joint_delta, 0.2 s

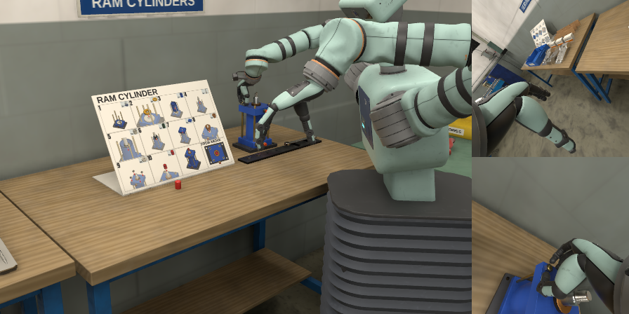R joints 124 99 -123 113 -141 94 -102, 471 -479 155, 0 0 -100, 39 -92 0, 11, tips 14 22 90, 14 56 91, 5 36 62. L joints 74 147 -50 132 129 -69 57, 328 436 309, 0 0 -100, -94 -35 0, 81, tips 13 10 103, 18 -89 104, 3 -90 105. Torso joints 202. Base. Camera 346 1295 576, 8 -94 -33, -100 -9 1

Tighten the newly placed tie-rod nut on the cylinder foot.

R499498500498501502503493t500505500i500495500m500500499 B500500500
